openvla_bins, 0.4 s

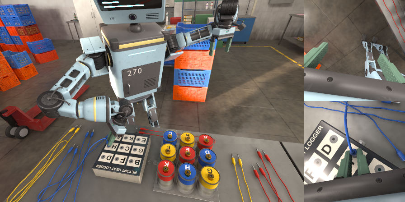R -222 214 773, -44 87 23, -56 -47 69, 12. L 375 -277 827, 4 82 58, -89 29 -35, 110. Base. Camera 710, -4 -81 -58

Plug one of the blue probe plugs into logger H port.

128 132 131 128 127 129 0 128 128 128 128 128 128 255 128 128 128
